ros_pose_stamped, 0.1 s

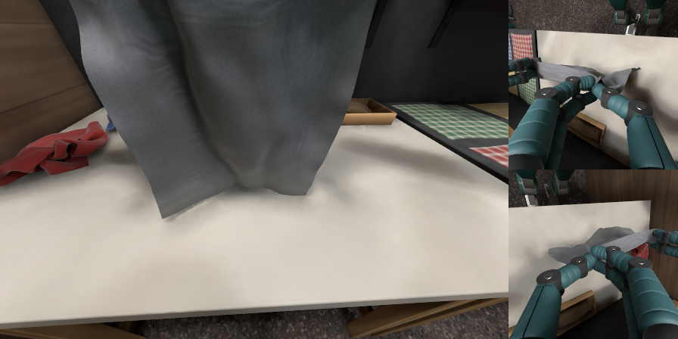R 348 -64 295, -11 49 -86, 8 87 49, 0, tips 0 -4 145, 12 5 144, -12 6 147. L 351 83 294, -11 -49 -86, -7 87 -49, 0, tips 0 7 145, 12 -5 145, -12 0 146. Base. Head -3 40. Camera 193 -4 222, 77 -4 -64, -5 -100 0
right_pose: {position: {x: 0.3484, y: -0.0640, z: 0.2946}, orientation: {x: -0.022, y: -0.965, z: -0.254, w: 0.065}}
right_gripper: {position: 0.0000}
right_thumb: {thumb_x: 0.0000, thumb_y: -0.0045, thumb_z: 0.1449}
right_index: {index_x: 0.0115, index_y: 0.0048, index_z: 0.1445}
right_middle: {middle_x: -0.0115, middle_y: 0.0055, middle_z: 0.1471}
left_pose: {position: {x: 0.3505, y: 0.0827, z: 0.2942}, orientation: {x: 0.022, y: -0.965, z: 0.254, w: 0.065}}
left_gripper: {position: 0.0000}
left_thumb: {thumb_x: 0.0000, thumb_y: 0.0072, thumb_z: 0.1448}
left_index: {index_x: 0.0115, index_y: -0.0055, index_z: 0.1450}
left_middle: {middle_x: -0.0115, middle_y: -0.0005, middle_z: 0.1464}
base: {forward: 0.0000, left: 0.0000, turn_left: 0.000}
head: {pan: -0.051, tilt: 0.698}

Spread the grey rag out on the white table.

right_pose: {position: {x: 0.3476, y: -0.0775, z: 0.3239}, orientation: {x: -0.028, y: -0.957, z: -0.280, w: 0.076}}
right_thumb: {thumb_x: 0.0000, thumb_y: 0.0192, thumb_z: 0.1300}
right_index: {index_x: 0.0115, index_y: -0.0090, index_z: 0.1369}
right_middle: {middle_x: -0.0115, middle_y: -0.0170, middle_z: 0.1354}
left_pose: {position: {x: 0.3487, y: 0.0693, z: 0.3235}, orientation: {x: 0.027, y: -0.957, z: 0.279, w: 0.074}}
left_thumb: {thumb_x: 0.0000, thumb_y: -0.0162, thumb_z: 0.1307}
left_index: {index_x: 0.0115, index_y: 0.0106, index_z: 0.1369}
left_middle: {middle_x: -0.0115, middle_y: 0.0190, middle_z: 0.1354}
base: {forward: 0.0000, left: 0.0002, turn_left: 0.000}
head: {pan: -0.049, tilt: 0.695}
